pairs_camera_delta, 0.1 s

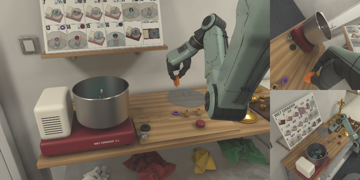R 188 -61 908, 5 67 74, -99 11 -3, 0, tips 15 42 147, 22 67 149, 8 53 77, -13 50 69. Base. Camera 562, -3 -90 -43

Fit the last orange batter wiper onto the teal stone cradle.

position x=-41 y=-29 z=-18 rotation rx=+2.1 ry=-0.3 rz=-1.9 thumb thumb_x=+12 thumb_y=+36 thumb_z=-16 index index_x=+6 index_y=-35 index_z=-19 middle middle_x=+0 middle_y=+0 middle_z=+0 ring ring_x=+0 ring_y=+0 ring_z=+0 | base forward=+0 left=+0 turn_left=+0.0
